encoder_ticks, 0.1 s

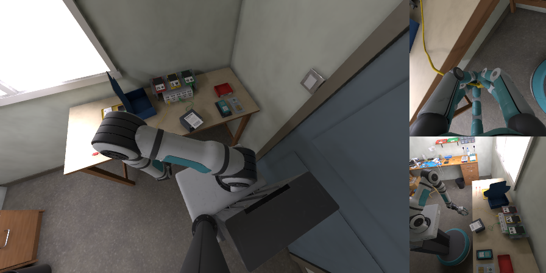R joints -58 56 128 -108 48 15, 407 225 818, 70 -22 -68, -60 36 -72, 15, tips 0 -12 145, 10 -4 144, 9 9 145, -15 16 145, -9 -2 144. Torso joints 766. Base. Camera -2 161 1692, 42 -21 -89, -44 -90 0
1385,2686,3502,819,2593,2217,15,0,-12,145,10,-4,144,9,9,145,-15,16,145,-9,-2,144,766,0,0,2048

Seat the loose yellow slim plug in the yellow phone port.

1418,2589,3502,993,2494,2047,0,0,-9,143,5,-2,141,4,5,142,-10,13,142,-5,-2,141,766,0,0,2048
